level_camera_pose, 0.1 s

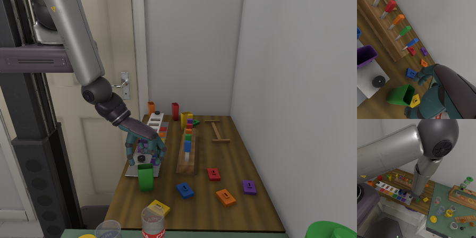R -94 386 548, 3 97 -24, 99 1 16, 58, tips 15 10 125, 24 84 126, 7 83 126, -10 41 65, -22 39 59. Camera 493, 0 42 91, 100 -1 0
R477597387503597476599501516058t500500500i500500500m500500500r500500500l500500500

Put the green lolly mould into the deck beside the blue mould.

R477601387504597476599500516058t500499500m500501500l500500499
